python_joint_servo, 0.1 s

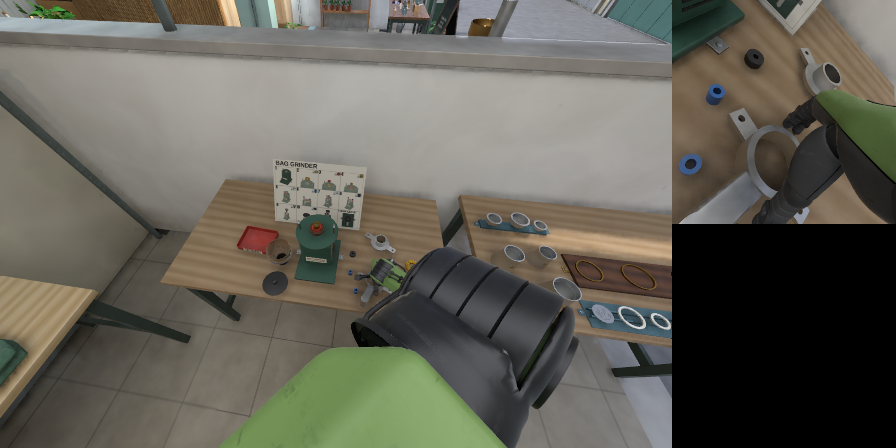R joints -21 27 85 -52 57, 279 -402 40, -20 6 -98, 68 -71 -18, 96, tips 15 -14 122, 24 105 124, 7 106 125, -10 40 62. Torso joints 887. Base. Head -40 53. Camera 107 -48 893, 46 -39 -80, -64 -77 0
arm.servo_j([-0.358, 0.472, 1.477, -0.900, 0.988])
arm.gripper.move(0.096)
arm.move_thumb(0.015, -0.014, 0.122)
arm.move_index(0.024, 0.105, 0.124)
arm.move_middle(0.007, 0.106, 0.125)
arm.move_ring(-0.010, 0.040, 0.062)
torso.move(0.887)
base.move(0.000, 0.000, 0.000)
head.move(-0.699, 0.929)

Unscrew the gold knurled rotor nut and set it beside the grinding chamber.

arm.servo_j([-0.371, 0.492, 1.562, -1.017, 1.112])
arm.gripper.move(0.094)
arm.move_thumb(0.015, -0.003, 0.124)
arm.move_index(0.024, 0.099, 0.125)
arm.move_middle(0.006, 0.101, 0.125)
arm.move_ring(-0.010, 0.040, 0.065)
head.move(-0.696, 0.929)
